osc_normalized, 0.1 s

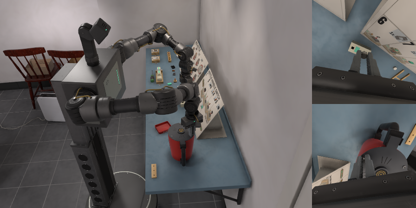R 543 -17 193, 0 0 -100, -78 -63 0, 8. L 459 503 122, 0 0 -100, 58 -82 0, 16. Base. Camera 623 -1080 1219, -19 77 -61, 98 19 -7

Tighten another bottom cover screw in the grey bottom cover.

[0.000, 0.000, 0.000, 0.001, 0.001, -0.039, 0.91, 0.000, 0.000, 0.000, 0.000, 0.000, 0.000, 0.84, 0.000, 0.000, 0.000]
